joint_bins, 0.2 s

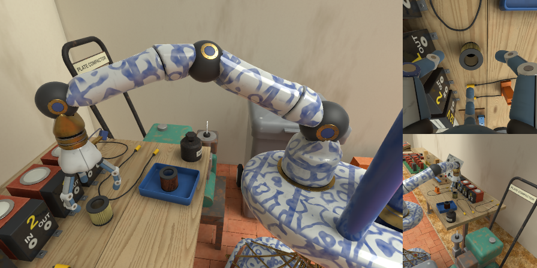R joints -18 62 52 58 -44 77 -107, 516 395 110, -1 1 -100, -98 21 1, 98, tips 0 -57 147, 49 28 147, -49 29 147. Torso joints 559. Base. Camera 68 571 536, 45 -71 -54, -84 -54 1

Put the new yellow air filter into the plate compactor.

127 129 128 126 128 129 128 177 128 128 128 128 128 128 128 128 128 128 128 128 128
